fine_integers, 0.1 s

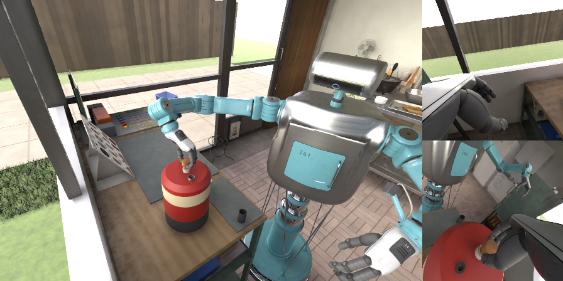R 451 -426 323, 0 0 -100, 13 99 0, 26, tips 14 26 124, 22 67 125, 4 67 125. L 563 103 358, -9 -54 -84, -98 18 0, 50, tips 15 -14 124, 21 -79 125, 4 -79 126. Base. Camera 949 -44 832, -73 -41 -55, -51 86 5
45062,-42587,32282,-2095,-31329,-47,2560,1449,2645,12400,2153,6741,12509,394,6668,12467,56342,10252,35784,17001,-20347,5110,5015,1488,-1422,12441,2116,-7940,12507,424,-7934,12552,0,0,0

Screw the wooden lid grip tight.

44979,-42603,32127,-9547,-29911,-55,903,1935,6340,10800,2010,4187,11557,441,5422,12020,56329,10236,35810,17007,-20353,5110,5008,1494,-1398,12441,2112,-7960,12551,427,-7940,12548,-4,-8,1
